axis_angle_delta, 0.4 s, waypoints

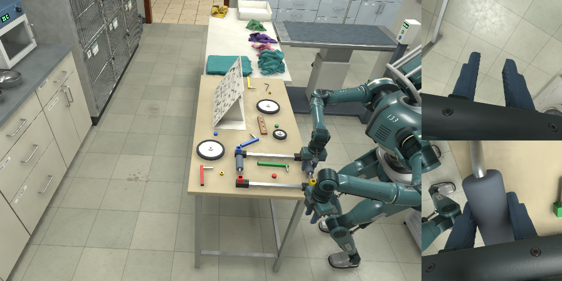R 424 102 860, 0 0 -100, 100 -1 0, 35. L 511 448 952, 0 0 -100, -27 96 0, 28. Base. Camera 905 1104 1882, 0 -75 -66, -100 -3 4

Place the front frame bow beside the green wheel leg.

right position: 0.1 0.0 -0.1; gripper: 5.0
left position: 0.0 0.0 0.0
base: 0.0 0.0 0.0
